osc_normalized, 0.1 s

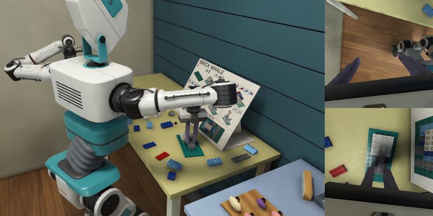R 399 -260 821, 0 0 -100, 77 -64 0, 24. L 219 440 973, 0 0 -100, 0 -100 0, 128. Base. Camera -548 -873 1569, 68 58 -45, 65 -76 1

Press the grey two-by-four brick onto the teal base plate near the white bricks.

[0.009, -0.006, 0.001, 0.000, 0.000, 0.000, 1.00, 0.000, 0.000, 0.000, 0.000, 0.000, 0.000, -1.00, 0.000, 0.000, 0.000]
